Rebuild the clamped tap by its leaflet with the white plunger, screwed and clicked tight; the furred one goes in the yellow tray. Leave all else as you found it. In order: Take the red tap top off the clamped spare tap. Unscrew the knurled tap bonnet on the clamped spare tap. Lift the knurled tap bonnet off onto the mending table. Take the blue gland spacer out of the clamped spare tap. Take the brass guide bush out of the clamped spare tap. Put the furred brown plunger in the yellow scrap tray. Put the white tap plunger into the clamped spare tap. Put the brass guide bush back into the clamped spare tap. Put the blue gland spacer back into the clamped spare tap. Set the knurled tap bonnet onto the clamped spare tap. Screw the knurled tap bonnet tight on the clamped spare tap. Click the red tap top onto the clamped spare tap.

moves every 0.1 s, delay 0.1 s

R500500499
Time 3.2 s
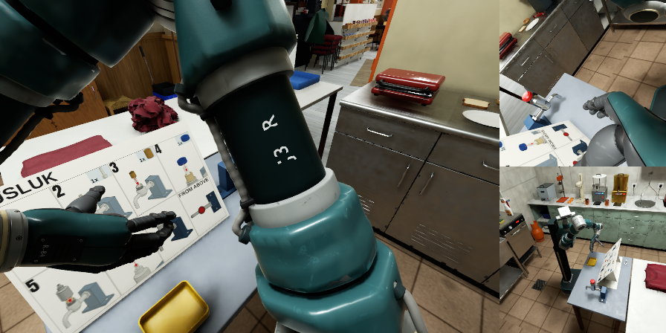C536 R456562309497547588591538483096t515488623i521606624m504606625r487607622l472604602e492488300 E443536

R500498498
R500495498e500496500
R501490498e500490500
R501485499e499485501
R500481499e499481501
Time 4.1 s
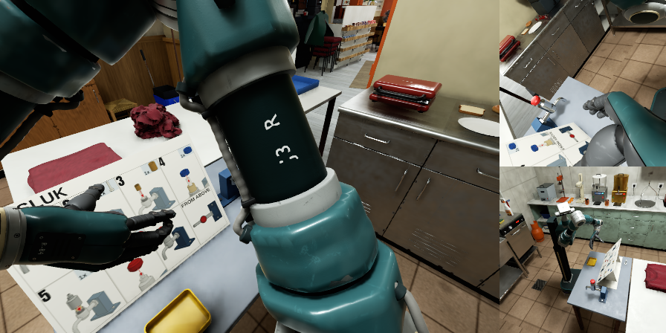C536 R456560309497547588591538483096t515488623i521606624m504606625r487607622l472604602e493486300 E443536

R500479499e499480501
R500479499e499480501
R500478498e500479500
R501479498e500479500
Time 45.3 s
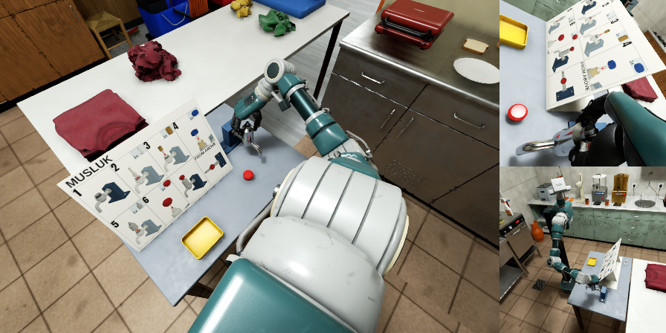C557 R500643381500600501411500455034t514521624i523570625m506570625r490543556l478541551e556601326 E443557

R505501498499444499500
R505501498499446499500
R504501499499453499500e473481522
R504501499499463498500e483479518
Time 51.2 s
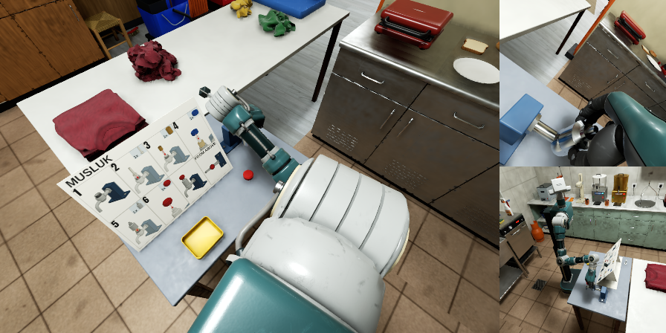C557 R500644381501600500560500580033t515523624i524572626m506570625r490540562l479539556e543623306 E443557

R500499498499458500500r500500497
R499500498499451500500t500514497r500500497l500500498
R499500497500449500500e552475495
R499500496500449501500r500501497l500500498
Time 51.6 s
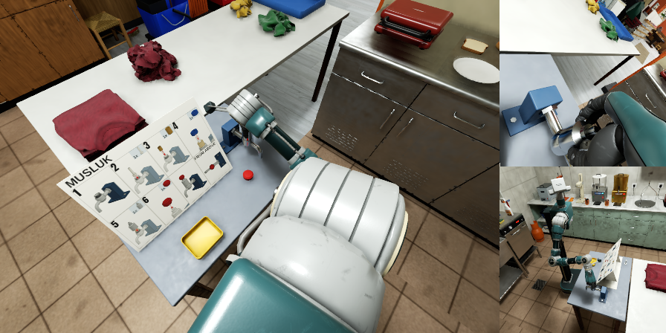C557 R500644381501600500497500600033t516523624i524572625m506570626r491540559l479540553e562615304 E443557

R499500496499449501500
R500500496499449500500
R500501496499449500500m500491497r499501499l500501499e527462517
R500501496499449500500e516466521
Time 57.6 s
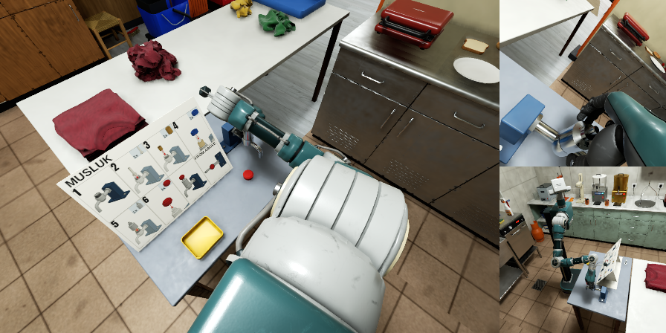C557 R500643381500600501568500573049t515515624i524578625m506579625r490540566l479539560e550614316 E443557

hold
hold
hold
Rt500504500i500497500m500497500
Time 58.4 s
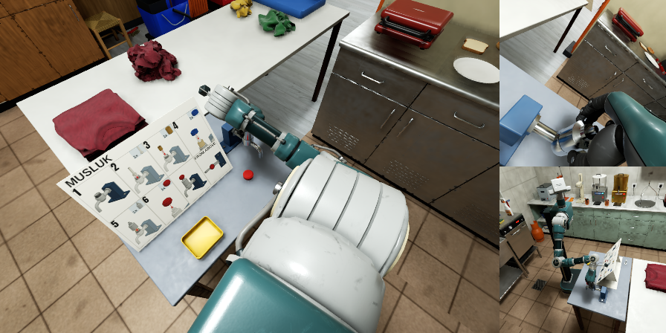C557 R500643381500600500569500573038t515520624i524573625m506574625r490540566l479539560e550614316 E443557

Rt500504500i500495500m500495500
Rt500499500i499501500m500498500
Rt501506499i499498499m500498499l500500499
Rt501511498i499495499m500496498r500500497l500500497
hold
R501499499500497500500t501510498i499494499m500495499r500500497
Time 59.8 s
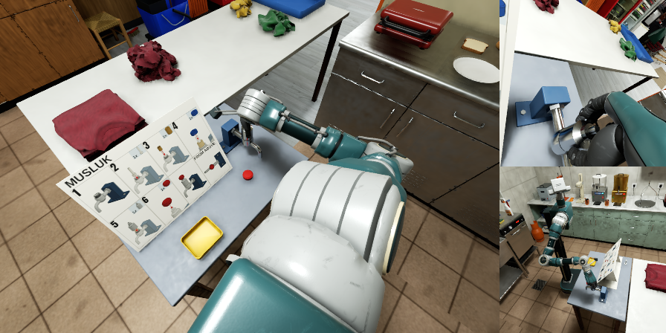C557 R500643381501600500482500598034t515523624i524572625m506572625r490541558l479540553e575598313 E443557

R499501496499453501500r499501499l500501499
R500501496499457501500l500501499
R500501496499460500500
R500501496499461500500t505513498r500501499
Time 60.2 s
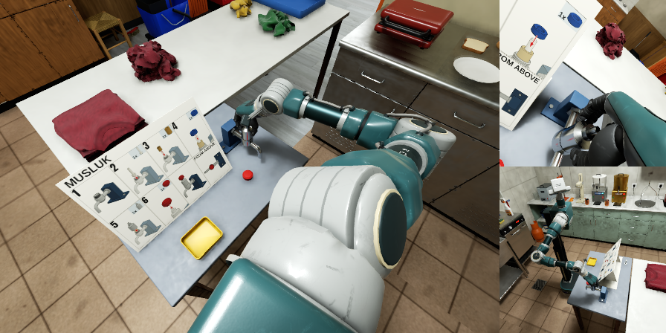C557 R500643381501600501419500559033t512523624i524572625m506572625r490542556l478542551e583579318 E443557

R500501496499460500500
R500501496499457500500
R500501496498454500500
R501501496498455500500
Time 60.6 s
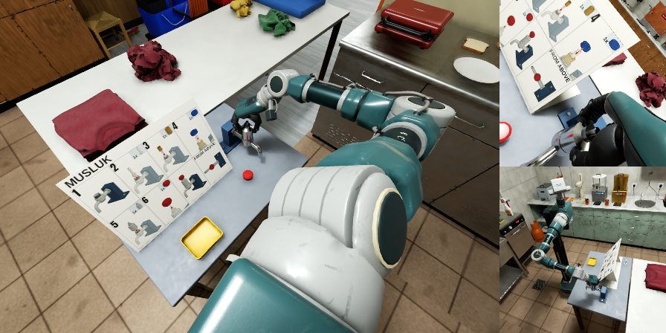C557 R499643381500600501400500503033t512522624i524570625m506570625r490543556l478542551e577576326 E443557

R501501496499459500500t505515496i500494499m500494498r500501500
R502500496499461499500
R502500496499462499500
R502500497499463499500e466519513
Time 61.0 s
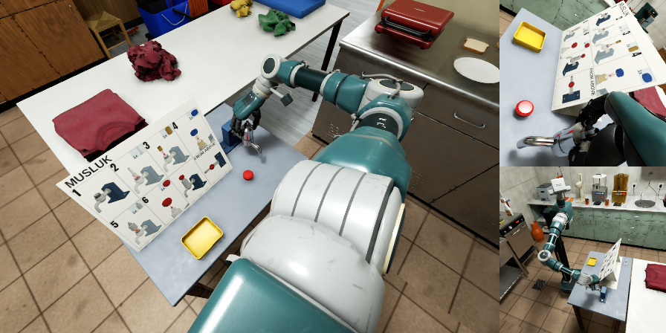C557 R499643381500600501416501446033t514521624i524570625m506570625r490543556l478542551e565575335 E443557

R503500497499461499500
R502500497499455499500
R502500497499454499500
R502500497499459499500e465505512
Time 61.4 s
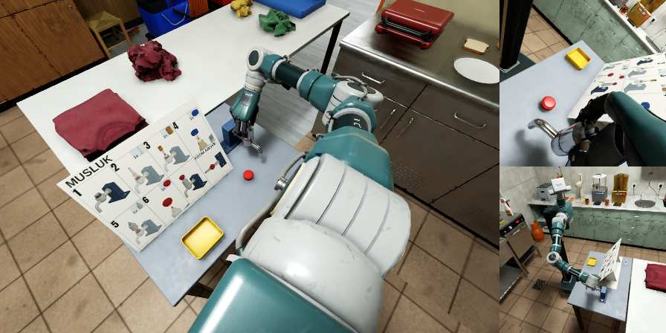C557 R500643381499600501454501411033t515522624i524570625m506570625r490543556l478542551e554581339 E443557

R502499497499470498500e476497509
R502499498500485498500
R502500498500495499500
hold
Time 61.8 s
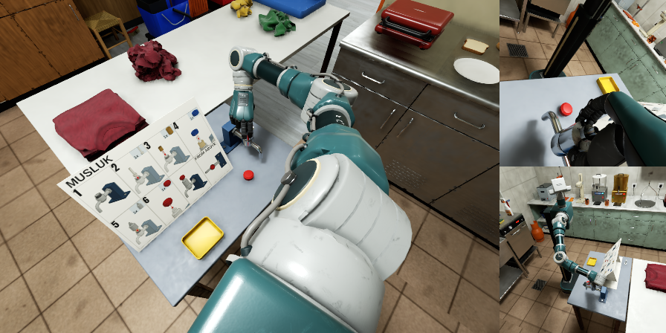C557 R500643381500600500496500400033t515522624i524571625m506570625r490543556l478542551e545582342 E443557

hold
R501499498500500500500
hold
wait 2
R502500498500504499500t501510498i499496499m500497499
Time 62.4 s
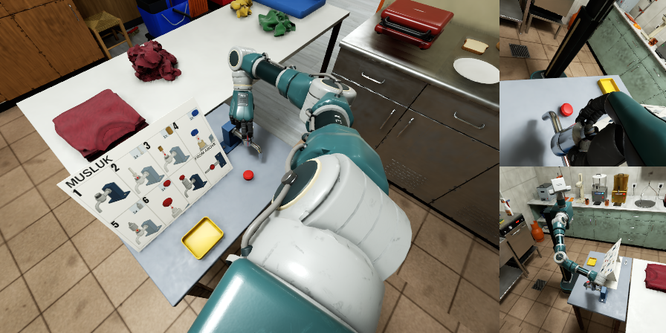C557 R499643381499600500497500400033t515522624i524570625m506570625r490543556l478542551e545582342 E443557

R503500498500508499500t500502500i500499500m500499500
R503500498501513499500t500499500i500501500m500501500
R503500497501519499500t501499500i500502500m500501500
R502500498500529500500t502498500i500503500m500502500
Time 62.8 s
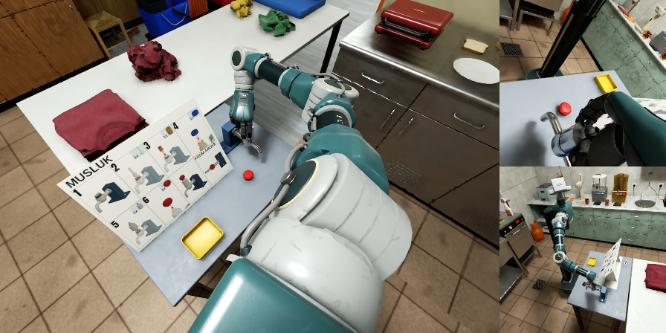C557 R500643381500600500484500401037t513519624i524571625m506571625r490543556l478542551e548581342 E443557

R501499498500537500500t502498500i500503500m500502500
R500498498501538500500t501495500i500505500m500506500r500499502l500499501
R500498498501536501500t500496500i500505500m500507500r500500504l501497503e531476494
R500499498501534501500m500505500r500499505l500499504
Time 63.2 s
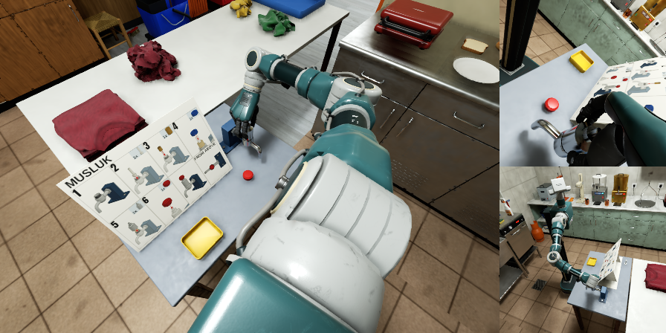C557 R500643381501600500438501421045t515516624i524576625m506576625r490543557l478541551e560575339 E443557

R500499498501530501500r500497505l500499503
R500499498500526501500r500497504l500501504
R499498498500523501500m500499500r500498503l501499504e515489493
R499499498500522500500r500500502l501499504e517505487
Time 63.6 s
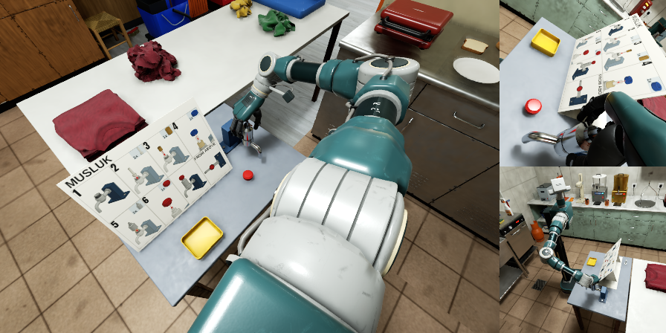C557 R500643381501600500412500453049t515515624i524578625m506579625r490540563l478540556e568564337 E443557

R500500497500525500500r500500502e521521479
R501500497501535500500
R501499497501544500500r500500502
R501498498501544500500
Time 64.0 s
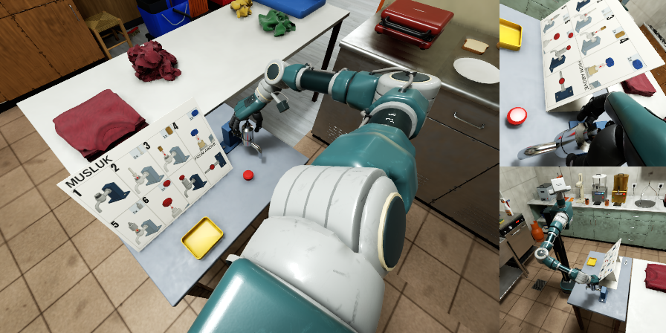C557 R500644380501600500401501488049t515514624i524578625m506579625r490540565l479539559e576570330 E443557

R499498498501540501500e516510480
R498499498501538501500e511528476
R498499499501539500500e503547472
R499499499501540500500e495552473
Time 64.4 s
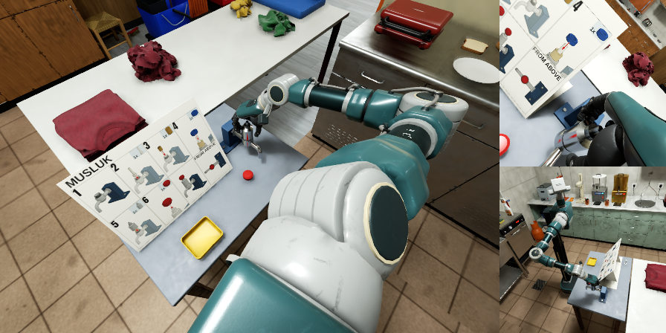C557 R500643380500600500415500553049t515514624i524578625m506579625r490540566l479539559e584581317 E443557

R499499500501544500500
R499499500500549500500
R499499501501552499500
R500500500501553499500
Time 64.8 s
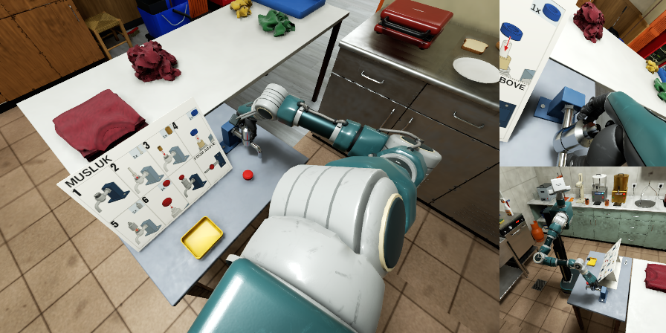C557 R500643381499600500466500594049t515514624i524578625m506579625r490540566l479539559e576599311 E443557

R500500500501554499500
R500500500500554499500e453525514
R500499500500548499500
R501499500500540499500
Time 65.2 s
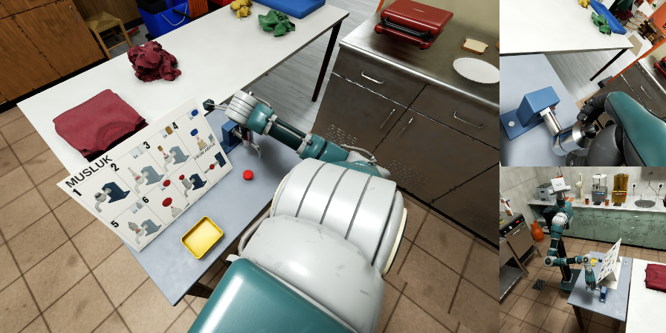C557 R500643381499600501542500591049t515514624i524578625m506579625r490540566l479539559e558611315 E443557

R501500498499527499500
R501500498499512499500
hold
R501499499500500499500
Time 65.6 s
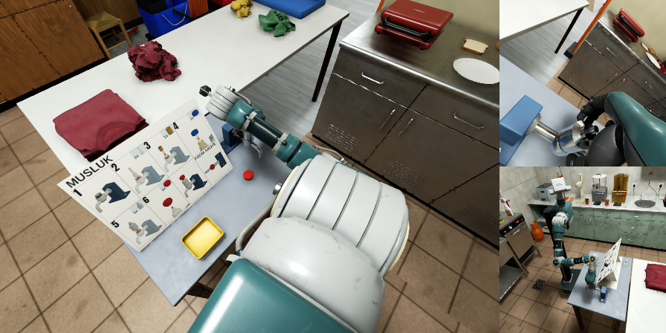C557 R500643381500600500568500573049t515514624i524578625m506579625r490540566l479539559e550614316 E443557

hold
hold
hold
Rt500503500i500497500m500497500
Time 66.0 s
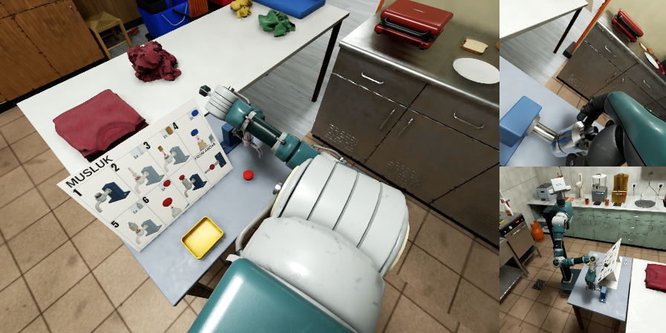C557 R500643381500600500568500573049t515514624i524578625m506579625r490540566l479539559e550614316 E443557

Rt500505500i500495500m500495500
hold
Rt500504500i500495500m500495500
Rt500504500i500496500m500496500
Ri500496500m500496500
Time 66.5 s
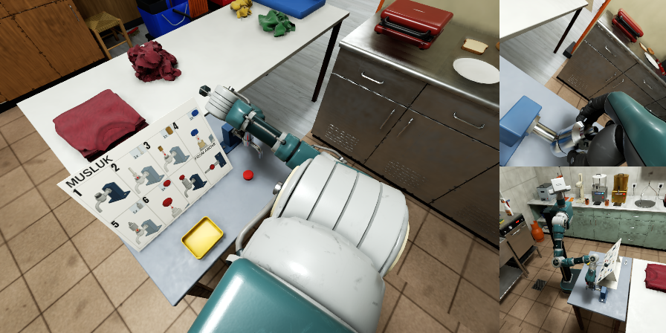C557 R500643381500600500568500573038t515519624i524572625m506572625r490540566l479539559e550614316 E443557

Rt500498500i500499500m500496500
Rt500503500i499499500m500499500r500501499
Rt501509499i499497500m500497499r500500498l500500498
Rt501516497i499494499m500495498r500500497
R500500498500497500500r500500497l501500497
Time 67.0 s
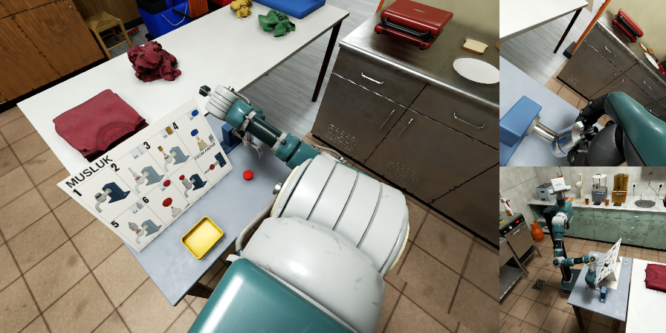C557 R500643381500600500568500573035t515521624i524571625m506571625r490540565l479539558e550614316 E443557

R500500498500485500500t501515497i499492498m500492498r500500497e519492499
R500500498500471500500r500500497l501501497
R500500498499460500500r500500497
R500500498499453500500t500514497r500500497l500500498
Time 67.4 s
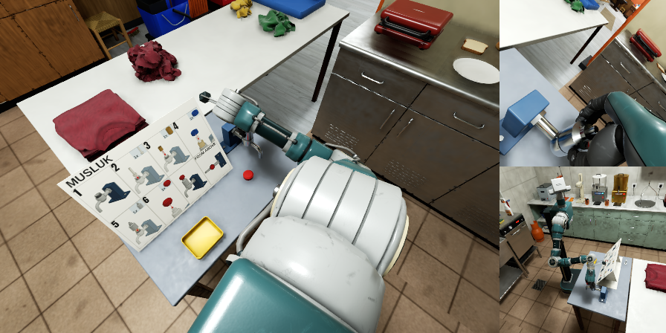C557 R500643381501600500545499589034t516522624i524571625m506570625r491540561l479540555e557611316 E443557

R499500497499449500500r500500497l500500498
R499500496499448501500e543465493
R499501496499449501500e536462498
R499501495499450501500r499501498l500501498
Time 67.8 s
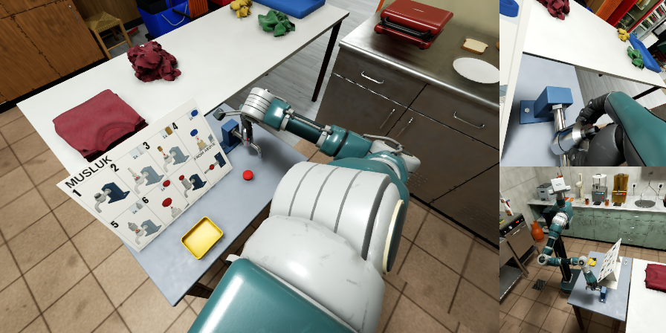C557 R500643381501600500473500596034t515522624i524571625m506571625r491540558l479540553e575598313 E443557

R499501495499454501500
R500501495499457500500
R500501496499459500500m500490497r500502499l500501499
R500501496499461500500e495483516
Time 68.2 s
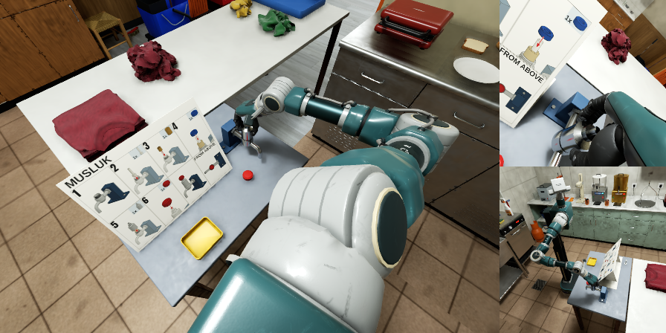C557 R500643381501600501415501553034t513522624i523571625m506572625r490541556l478541551e583579318 E443557

R500501497499461500500e489496515
R501501497499457500500t504513498r500501500
R501501497498453500500
R501501496498455500500
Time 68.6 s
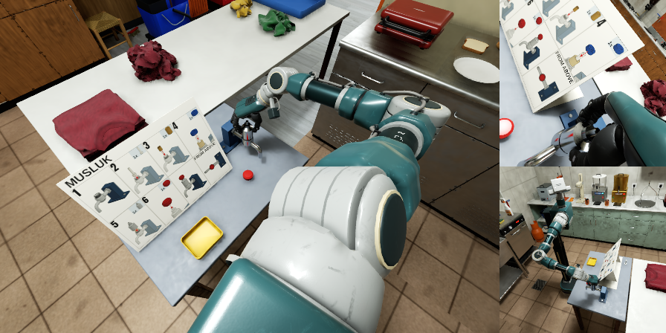C557 R499643381500600501400501494034t513521624i523569625m506570625r490542556l478542551e577577326 E443557

R501501497499459500500t504515497i500494499m500493498
R502500497499462500500
R502500497499463499500
R502500497499463499500
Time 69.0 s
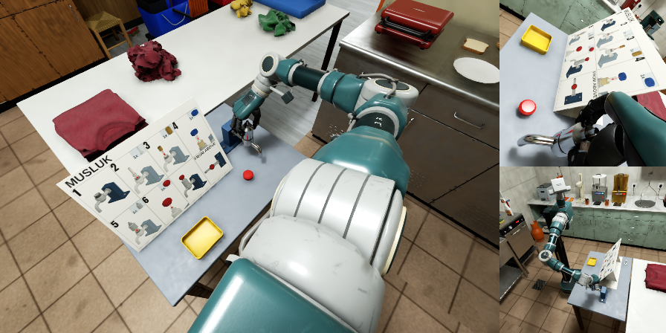C557 R499643381500600501419500441034t515521624i524569625m506570625r490543556l478542551e565576335 E443557

R502500497499460499500
R502501498499455499500
R502500498499454499500
R501500498499459499500
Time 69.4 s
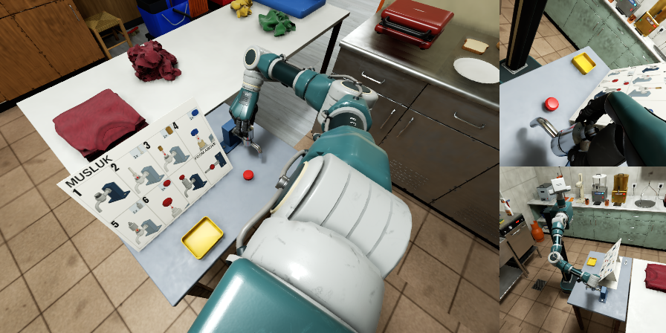C557 R500643381499600500469500405034t515521624i524570625m506570625r490543556l478542551e550582341 E443557

R501500498500470499500e476499509
R501500498500485499500
hold
hold
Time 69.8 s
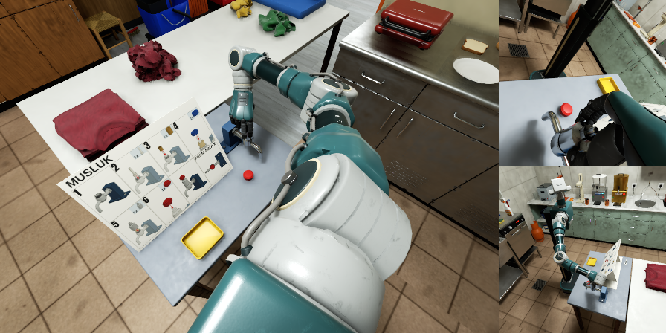C557 R499643381500600500496500400034t516521624i524570625m506570625r490543556l478542551e545581343 E443557

R501499498500500500500
Rt500515497
hold
hold
hold
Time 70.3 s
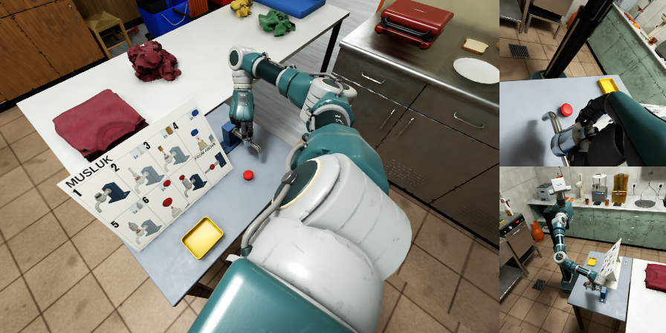C557 R499643381500600500497500400034t515521624i524570625m506570625r490543556l478542551e545581343 E443557

hold
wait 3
R501500498500503500500t500508499i500497499m500497499
R501500498500506500500t501500500i500499500m500499500
R501500498501512499500t500499500i500501500m500501500
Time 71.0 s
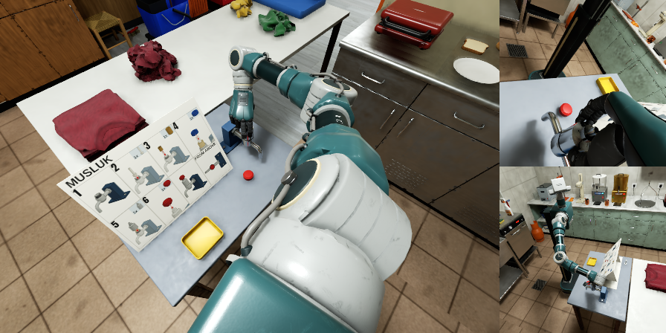C557 R499643381500600500492500400035t514520624i524570625m506571625r490543556l478542551e545581342 E443557

R501500498501519499500t501498500i500502500m500501500
R501500498500529500500t501498500i500503500m500502500
R501499498500536501500t501498500i500503500m500503500
R501499498501537501500t500495500i500506500m500507500r500500503l500499503
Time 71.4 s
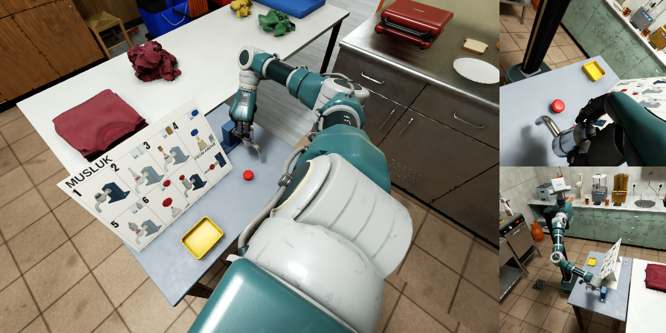C557 R500643381501600500455500411040t515518624i524573625m506573625r490543556l478542551e554579340 E443557

R501499498501535501500t500497500m500506500r500499504e531476494
R500499498501534501500i499504500r500497504l501498506
R500498498501530501500r500498505l500499503
R499499497500525501500r500500504
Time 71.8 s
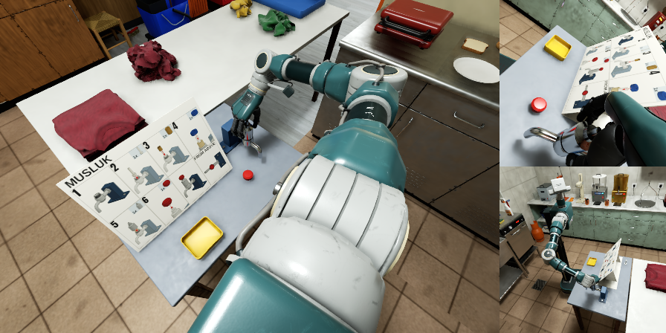C557 R500643381501600500418501443048t515515624i524578625m506579625r490540561l479540556e565567338 E443557

R499499498500522500500r500500504l500500502e514489493
R499499498500521500500e516507487
R500500497501523501500r500500502e520519481
R501500497501533500500l500500502e525521475
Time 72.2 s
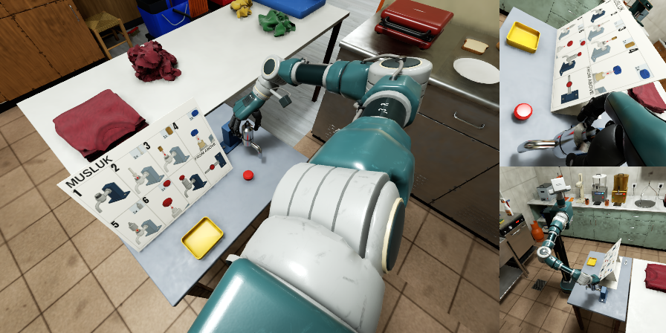C557 R499643381501600500404500472049t515515624i523578625m506579625r490540565l478540558e573567333 E443557

R501499497501543500500
R501498498501544500500
R500497498501541500500e517507480
R498498498501538501500e511523478
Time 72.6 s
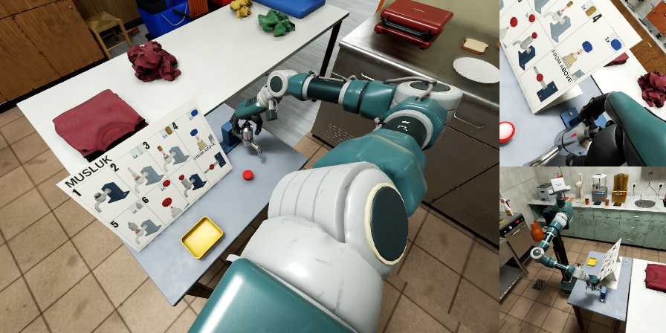C557 R500643381501600500405501533049t515515624i523578625m506579625r490541566l478540559e582571324 E443557

R498499499501538501500e506530479
R499500499500539500500
R499499500501542500500e494531487
R499499500501548500500
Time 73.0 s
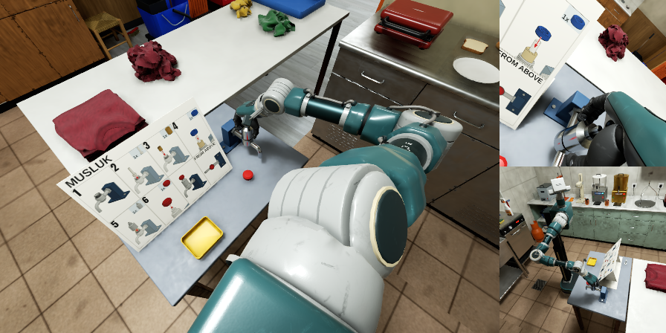C557 R500643380500600500439501579049t515515624i523578625m506579625r490541566l478540559e583584316 E443557

R500499500501552500500
R500499500501553499500
R500500501501553499500
R500500501500553499500e455530514
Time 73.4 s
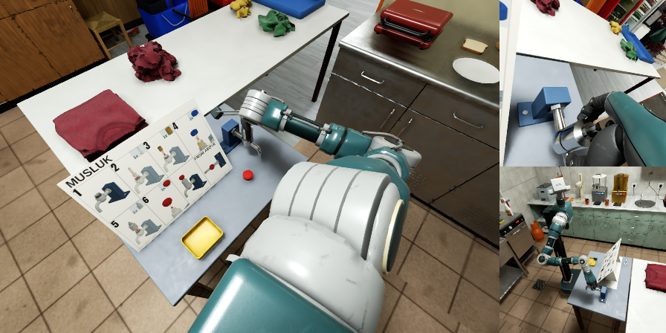C557 R500643381499600500511500599049t515515624i523578625m506579625r490541566l478540559e571600315 E443557

R501500500500550499500
R501499500500543499500
R501499498500530499500
R501500498499515499500
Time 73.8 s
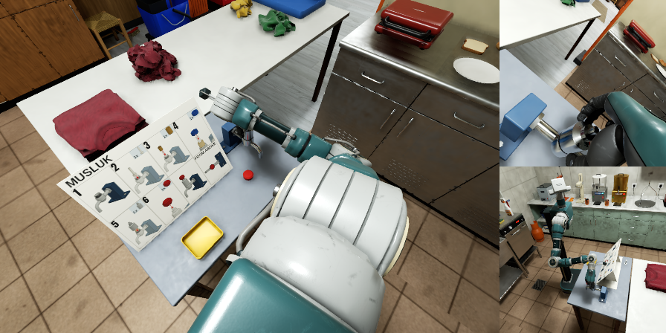C557 R500643381499600501563500578049t515515624i523578625m506579625r490541566l478540559e557608318 E443557

R501500498
hold
hold
Rt500505500i500495500m500495500
hold
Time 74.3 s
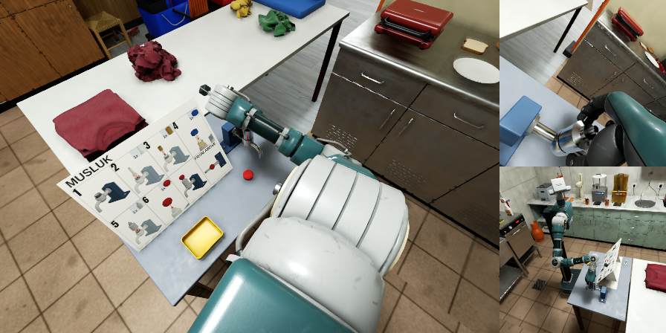C557 R500643381500600500569500573049t515515624i523578625m506579625r490541566l478540559e552610319 E443557

Rt500505500m500495500
Rt500504500i500496500m500495500
Rt500504500i500496500m500495500
Rt500504500i500499500m500495500
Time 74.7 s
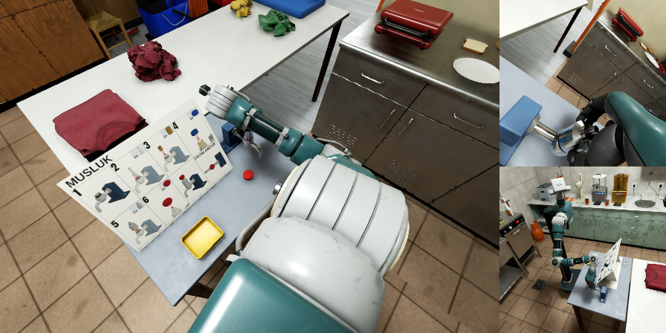C557 R500643381500600500569500573037t515520624i523573625m506572625r490541566l478540559e553610319 E443557

Rt500502500i500499500m500499500
Rt500507499i500497500m500498499r500500499l501500499
Rt501512497i499493499m500495498r500500497l501500497
Rt501514497m500494498
R500499499500494500500t501515497i499491498m500492498r500500497
R500499499500481500500r500500497l501500498e522488499
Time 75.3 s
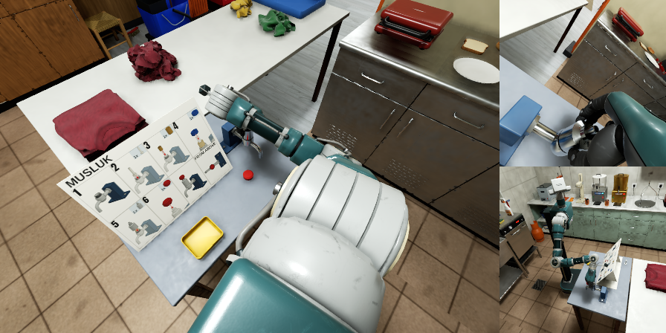C557 R500643381500600500568500573034t515522624i523572626m506571625r490540563l479540557e553610319 E443557

R500499498500467500500l501501498
R500500498500456500500r500500497l500501498
R499500497500451500500r500500497l500500498
R499500497500449500500
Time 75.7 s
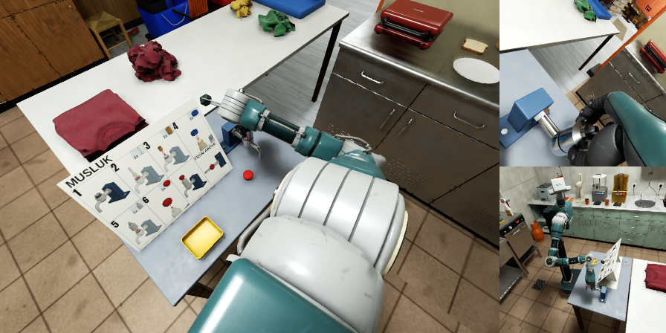C557 R500643381501600500523500597033t516522624i524572625m506570625r490540560l479540554e570600317 E443557

R499500496499448500500r499501497l500500498
R499500496499448501500
R499501496499451501500
R499501496499456501500t502513497m500491497r500501499l500501499
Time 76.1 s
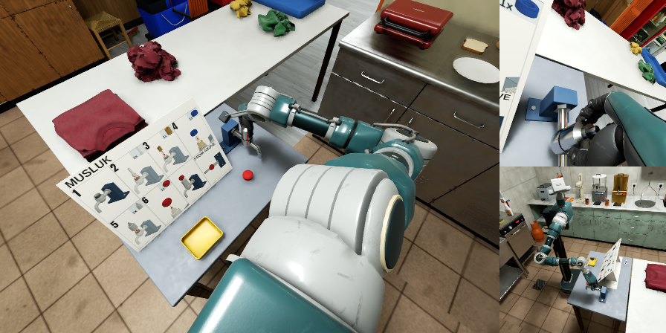C557 R500643381501600500450500587033t514524624i524572625m506571626r490541557l479540552e582585316 E443557

R499501496499460500500
R499501496499463500500
R499501496499464500500t504513497r500502499
R500500496499463500500e489505510
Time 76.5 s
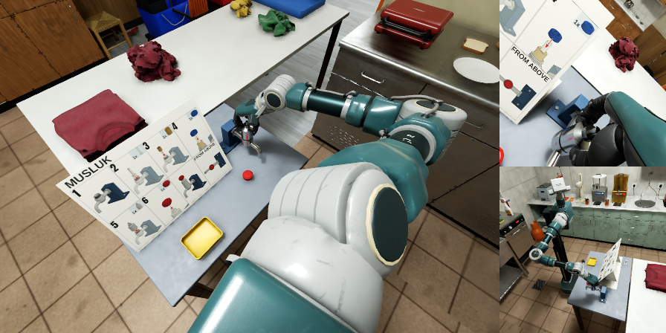C557 R499643381501600501414501551033t513523624i523571625m506571625r490542556l478541551e583575320 E443557

R500500496499459500500e482515512
R500501496498454500500e475507521
R500501496498455500500e472496527
R500500496499459500500
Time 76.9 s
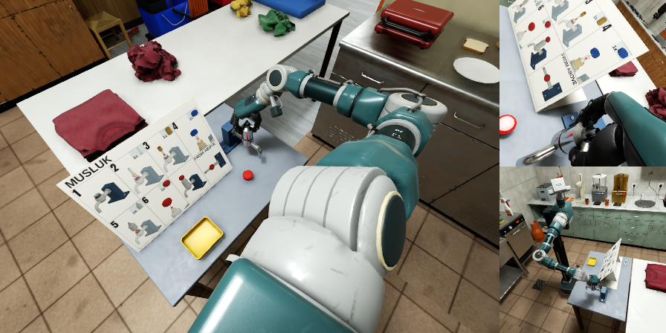C557 R499643381501600501401501486033t514521624i523570625m506569625r490543556l478541551e574575329 E443557

R501500496499462500500t503516497i499495499m501495499
R502499497499463500500
R502499497499464499500
R501499497499464499500
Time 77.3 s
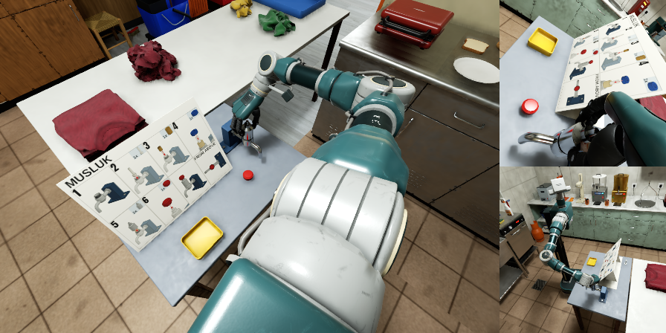C557 R499642381500600501423500436033t515521624i523570625m506569625r490543556l478541551e562576337 E443557

R501499497499462499500
R501498498499462499500
R501498498499466499500
R501498498500472499500
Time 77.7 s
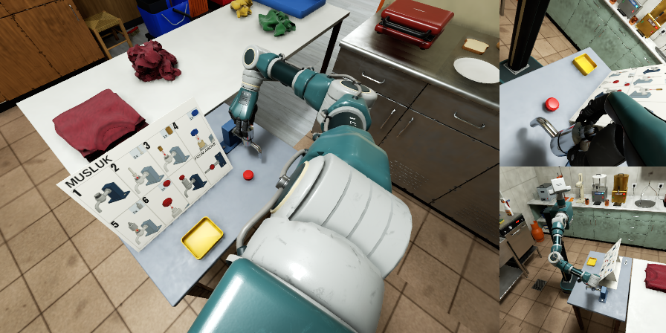C557 R499642381500600500467500405033t516522624i523571625m506570625r490543556l478541551e549582341 E443557

R501497498500478500500e483497507
R501497498500485500500
R501498499500493499500e493495504
R500499498
